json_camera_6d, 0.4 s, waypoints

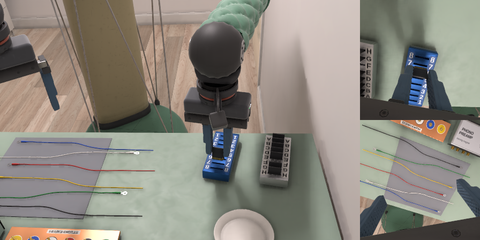R -269 -10 622, 7 78 62, -88 34 -33, 110. L 73 54 719, 7 79 61, -96 -12 27, 23. Camera 550, -7 -79 -61
{"right": {"position": [-0.269, -0.010, 0.622], "rotation": [0.473, 0.516, -0.714, -0.878, 0.344, -0.332], "gripper": 0.110}, "left": {"position": [0.073, 0.054, 0.719], "rotation": [-0.285, 0.605, -0.743, -0.956, -0.120, 0.269], "gripper": 0.023}}

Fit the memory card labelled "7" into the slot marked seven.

{"right": {"position": [-0.269, -0.010, 0.622], "rotation": [0.473, 0.515, -0.715, -0.878, 0.344, -0.333], "gripper": 0.110}, "left": {"position": [0.073, 0.059, 0.722], "rotation": [-0.285, 0.605, -0.743, -0.956, -0.120, 0.269], "gripper": 0.000}}
